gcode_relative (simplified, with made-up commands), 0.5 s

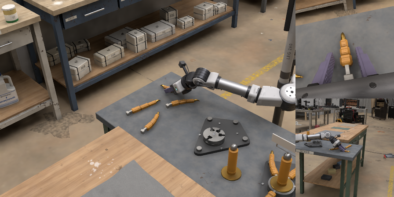R 536 -621 879, -26 -76 -60, -95 33 0, 42. Base. Camera 1889 -35 1875, -72 -38 -58, -43 90 -6

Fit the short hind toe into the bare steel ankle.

G91 G1 X-0.6 Y-0.1 Z-0.6 A0.0 B0.0 C0.0 S1.9
